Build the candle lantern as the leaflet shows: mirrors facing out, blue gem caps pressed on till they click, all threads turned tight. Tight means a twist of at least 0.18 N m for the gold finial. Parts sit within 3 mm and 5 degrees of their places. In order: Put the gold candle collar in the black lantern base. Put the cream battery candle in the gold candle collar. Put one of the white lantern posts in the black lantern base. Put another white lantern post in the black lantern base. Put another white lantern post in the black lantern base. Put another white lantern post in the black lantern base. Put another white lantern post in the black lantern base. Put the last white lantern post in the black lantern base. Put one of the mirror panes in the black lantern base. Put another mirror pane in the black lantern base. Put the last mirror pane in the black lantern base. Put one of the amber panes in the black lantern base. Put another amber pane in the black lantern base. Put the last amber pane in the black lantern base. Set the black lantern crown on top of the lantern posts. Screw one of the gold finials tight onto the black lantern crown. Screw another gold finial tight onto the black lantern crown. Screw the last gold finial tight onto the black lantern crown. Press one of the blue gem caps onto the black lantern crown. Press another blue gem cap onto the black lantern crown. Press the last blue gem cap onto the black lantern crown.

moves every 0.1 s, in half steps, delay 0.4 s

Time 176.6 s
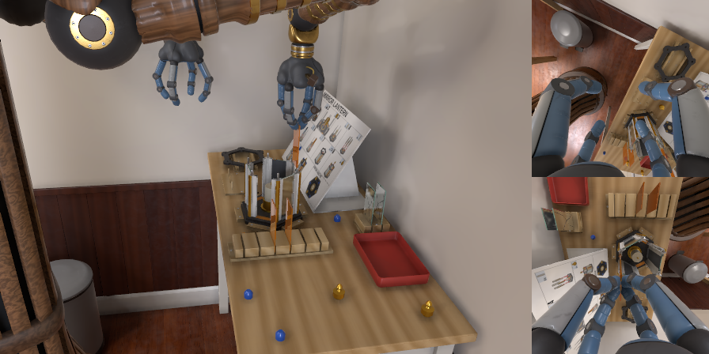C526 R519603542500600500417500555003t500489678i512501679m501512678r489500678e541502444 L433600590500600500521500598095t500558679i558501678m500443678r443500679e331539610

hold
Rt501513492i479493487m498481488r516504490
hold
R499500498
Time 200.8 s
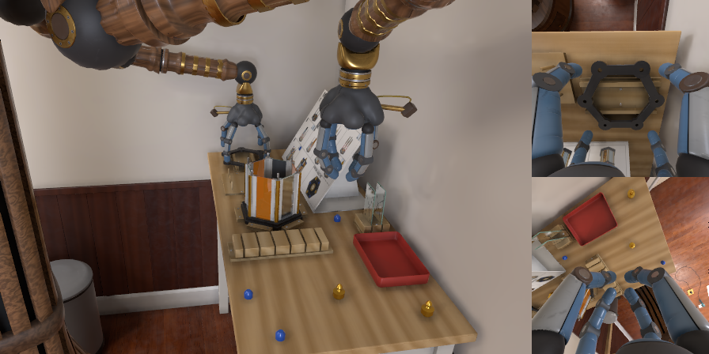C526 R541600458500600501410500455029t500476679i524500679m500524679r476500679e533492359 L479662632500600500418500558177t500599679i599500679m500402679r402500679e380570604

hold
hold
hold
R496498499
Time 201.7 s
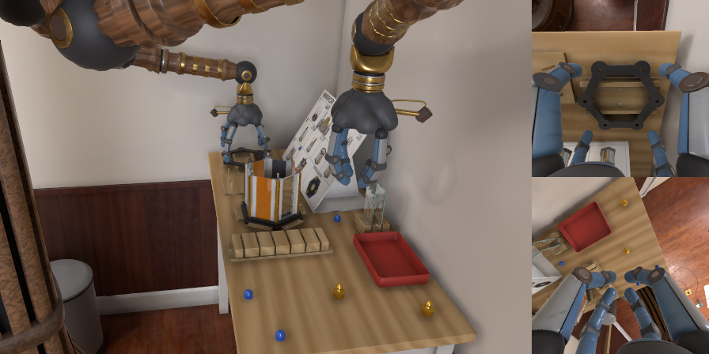C526 R544600455499600500410499456029t500476679i524500679m500524679r476500679e533492358 L479662632500600500418500558177t500599679i599500679m500402679r402500679e380570604

L496522501500498500500
R498498501 L496526501
L498522499
L498512499
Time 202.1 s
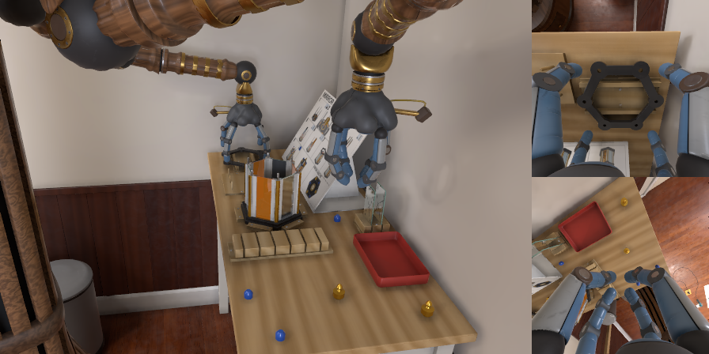C526 R544600455500600500410500456029t500476679i524500679m500524679r476500679e533492358 L479663633500600500418500557177t500599679i599500679m500402679r402500679e380571604

hold
hold
hold
Lt500495500i495500500m500505500r504500500
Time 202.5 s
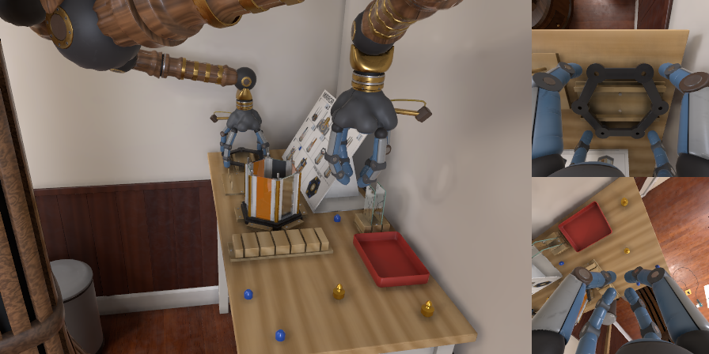C526 R544600456499600500410499456029t500476679i524500679m500524679r476500679e533492358 L478668633500600500418500557177t500599679i599500679m500402679r402500679e381573603

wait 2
Lt500498500i495500500m500505500r504500500
Lt500498500i495500500m500505500r504500500
Li495500500m500505500r504500500
Lt500497500i495500500m500505500r504500500
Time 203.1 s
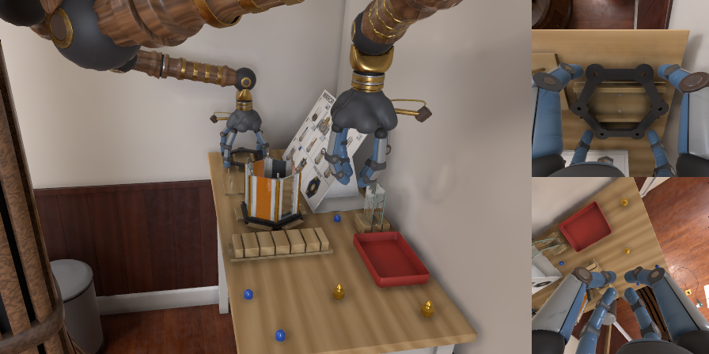C526 R544600456499600500410500456029t500476679i524500679m500524679r476500679e533492358 L478668633500600500418500557166t500594679i592500679m500408679r407500679e381573603

Lt500497500i495500500m500505500r504500500
Lt500497500i495500500m500505500r504500500
Lt500496500i495500500m500505500r504500500
Li495500500m499505500r499500500
Lt500501500i495500500m499501500r499500500
Lt500493501i488500501m499512501r512500501
Lt500484500i477501500m500524500r526499500
Lt500476500i467501498m500535498r536498498
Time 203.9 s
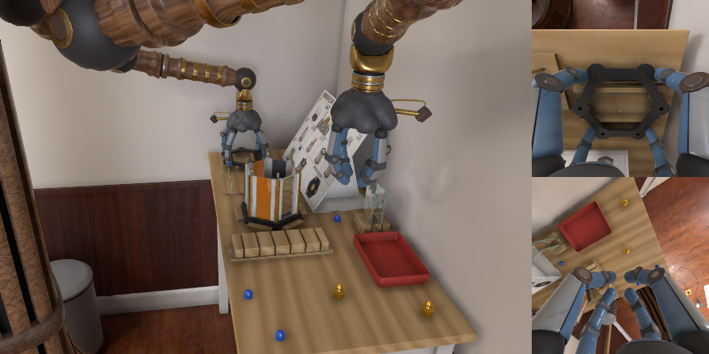C526 R544600456499600500410500456029t500476679i524500679m500524679r476500679e533492358 L478668633500600500418500557154t500589679i585500679m501415679r412500679e381573603

Lt500479499i466501497m500534497r533497498
L498488499m499533497
L498468499i466501497e500482508
L502442491e495472512
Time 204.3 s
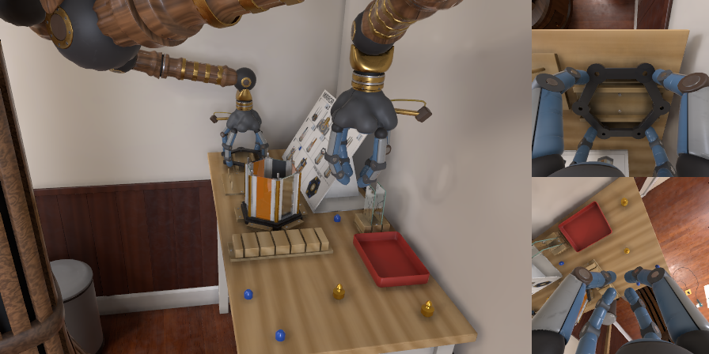C526 R544600456499600500410500456029t500476679i524500679m500524679r476500679e533492358 L478668633500600500418500557147t500585679i583499679m501418679r416502679e381573603

L504418478e494468514
L507408460e496468514
L513412444e501470512
L518422428e509476508
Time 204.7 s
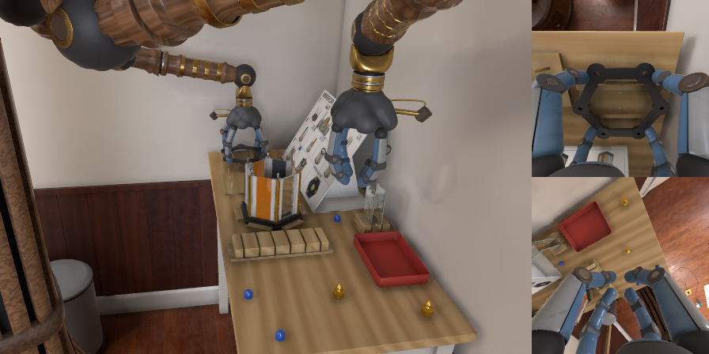C526 R544600456499600500410499456029t500476679i524500679m500524679r476500679e533492358 L479661632500600500418500557146t500585679i583499679m501418679r416502679e379570605

L521432417e518480505
L525440407498500501500e525486501
L527448400e533490499
L526456396e541494496
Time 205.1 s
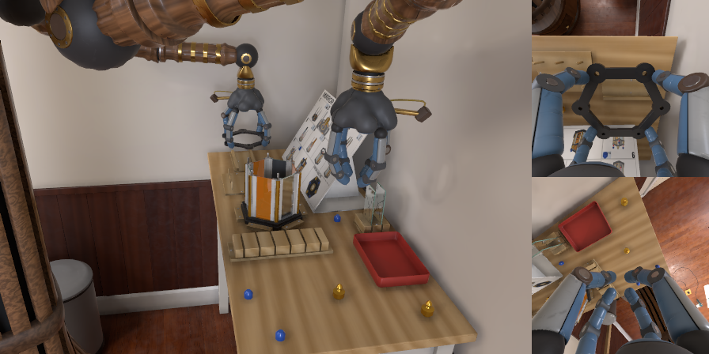C526 R544600455499600500410499456029t500476679i524500679m500524679r476500679e533492358 L481642621500600501418500557146t500585679i583499679m501418679r416502679e378563608

L527462394e546498493
L528466391e553500488
L529470387e559498487
L529472387
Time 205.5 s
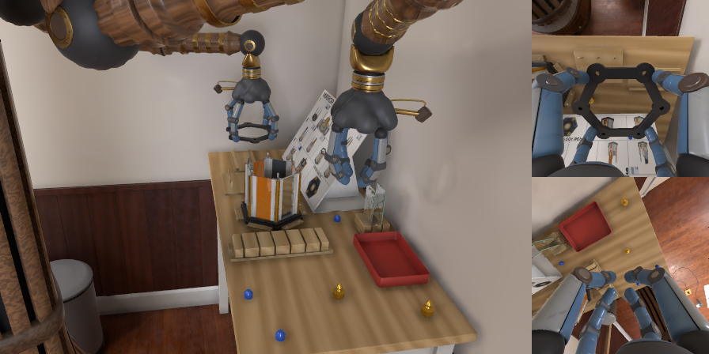C526 R544600455499600500410499456029t500476679i524500679m500524679r476500679e533492358 L487630599500600501417500556146t500585679i583499679m501418679r416502679e383561608

L527470388
L527470388m497533497r531496498
L528470390e572496475
L524480397e569494473
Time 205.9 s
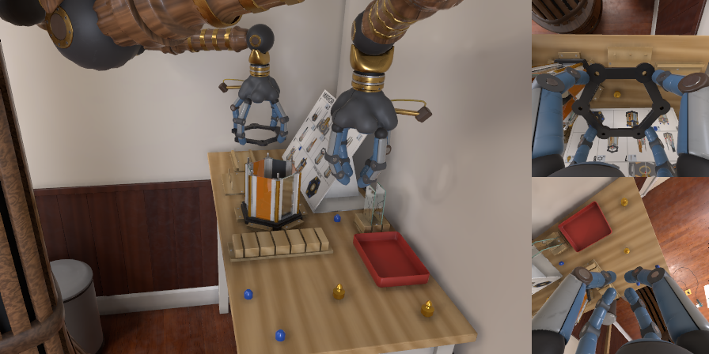C526 R544600455499600500410499456029t500476679i524500679m500524679r476500679e533492358 L494623575500600501417500556146t500585679i583499679m501418679r416502679e394560605

L523496408e560504470
L517520430e543516470
L508544458e522526477
L501546481
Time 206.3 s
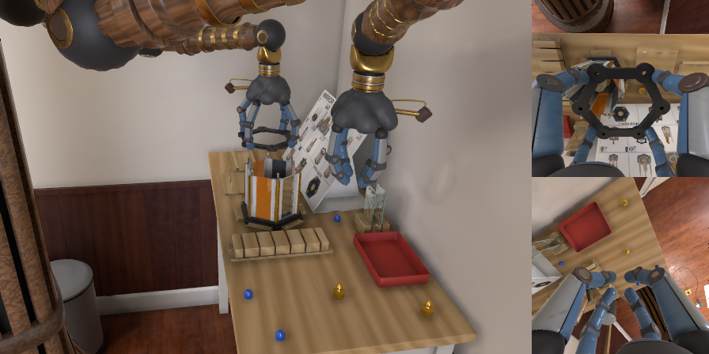C526 R544600455499600500410499456029t500476679i524500679m500524679r476500679e533492358 L500618550500600501417500556146t500584679i583499679m501418679r416502679e409560600

L498526494
L498510501
hold
hold
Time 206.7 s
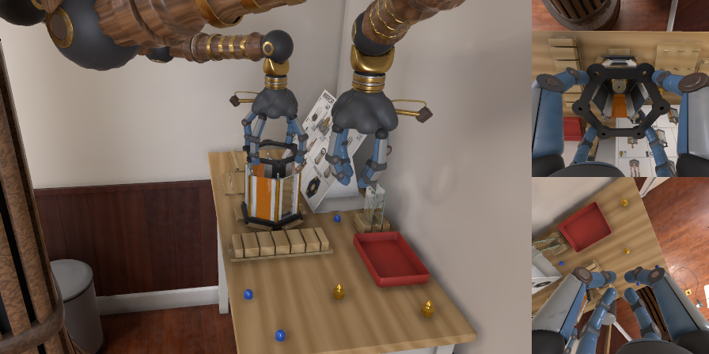C526 R544600455499600500410499456029t500476679i524500679m500524679r476500679e533492359 L503625539500600500418499557146t500584679i583499679m501418679r416502679e415564594

hold
hold
Li466502497r532495498
hold
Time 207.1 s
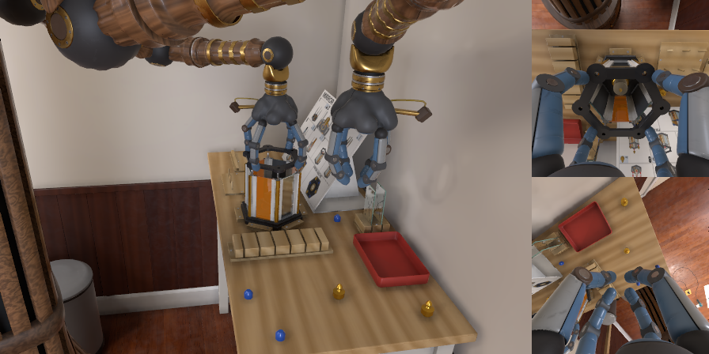C526 R544600455499600500410500456029t500476679i524500679m500524679r476500679e533492358 L503627539500600500418500557146t500584679i583499679m501418679r416502679e415565594

L496498499
hold
L496500499500502500500
L498504499500504500500
L498508501
L498510501
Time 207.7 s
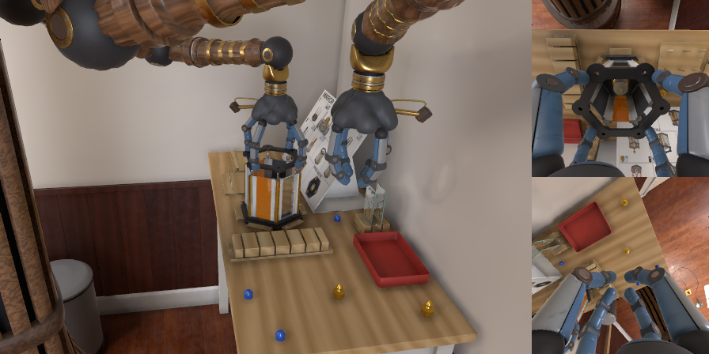C526 R544600455499600500410499456029t500476679i524500679m500524679r476500679e533492358 L503627539500600500418500557146t500584679i583499679m501418679r416502679e415565594

L496510501
L496510499
hold
L498500501r532494498
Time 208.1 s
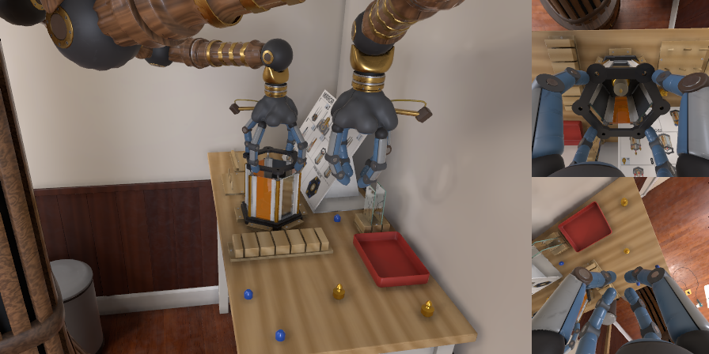C526 R544600455499600500410499456029t500476679i524500679m500524679r476500679e533492358 L503629539500600500419500558146t500584679i583499679m501418679r416502679e415566594

hold
hold
L496506499
L496514499
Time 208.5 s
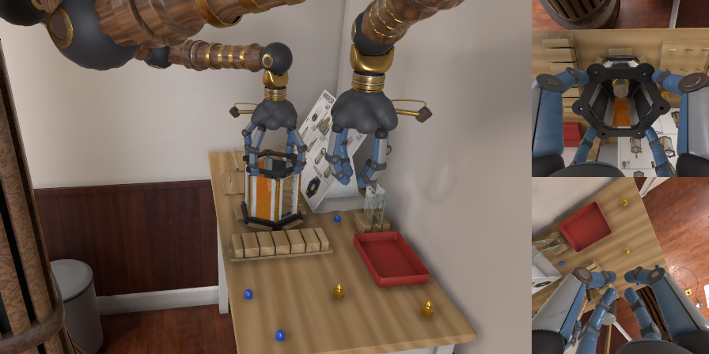C526 R544600455499600500410500456029t500476679i524500679m500524679r476500679e533492358 L503630539500600500419500558146t500584679i583499679m501418679r416502679e415567594

L498514501
L498512501
hold
hold
Lt501486501i474502499m498525499r524496500
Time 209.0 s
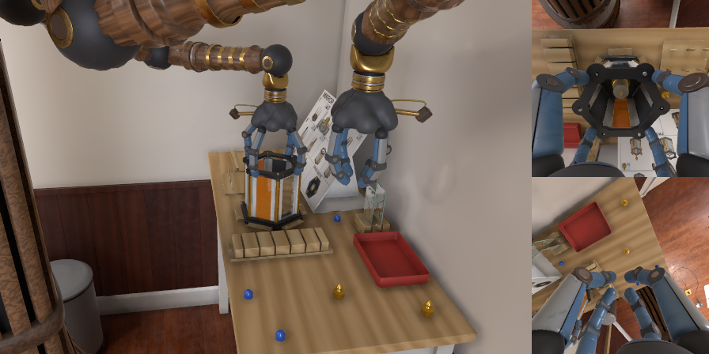C526 R544600455499600500410499456029t500476679i524500679m500524679r476500679e533492358 L503633539500600500419500558146t500584679i583499679m501418679r416502679e414568593

Lt500495500i491501500m499509500r508498500
Lt500501500i501500500m500499500r499500500
Lt500501500i501500500m500499500r499500500
Lt500502500i501500500m500498500r498500500
Lt500502500i502500500m500498500r498499500
Lt500505500i505500500m500495500r495499500
L496494501i505501500m499495500r494498500
